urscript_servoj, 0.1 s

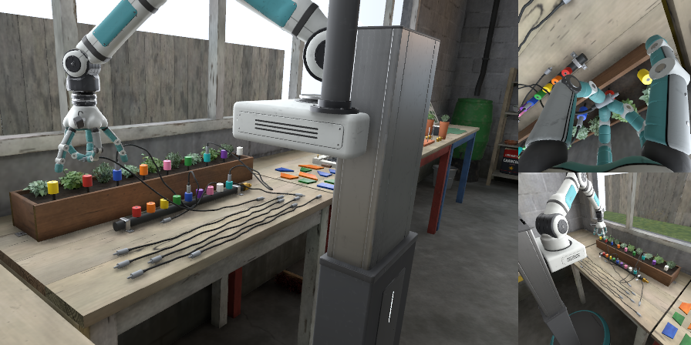R joints -30 49 84 1 47 31, 591 313 199, -1 0 -100, 100 -1 -1, 9, tips 0 -13 132, 90 -29 145, 7 10 133, -7 10 132, -90 -29 145. Torso joints 872. Base. Camera -383 826 455, 59 -77 -25, -78 -62 5
servoj([-0.5286, 0.8568, 1.4675, 0.0102, 0.8173, 0.5336])
rq_move(240)
set_thumb([0.000, -0.013, 0.132])
set_index([0.090, -0.029, 0.145])
set_middle([0.007, 0.010, 0.133])
set_ring([-0.007, 0.010, 0.132])
set_little([-0.090, -0.029, 0.145])
set_torso([0.872])
set_base([0.000, 0.000, 0.0000])

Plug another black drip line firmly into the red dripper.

servoj([-0.5139, 0.9578, 1.2981, 0.0048, 0.8796, 0.5173])
rq_move(255)
set_thumb([0.000, -0.004, 0.126])
set_index([0.089, -0.029, 0.145])
set_middle([0.002, 0.003, 0.127])
set_ring([-0.003, 0.004, 0.127])
set_base([0.000, 0.000, -0.0001])
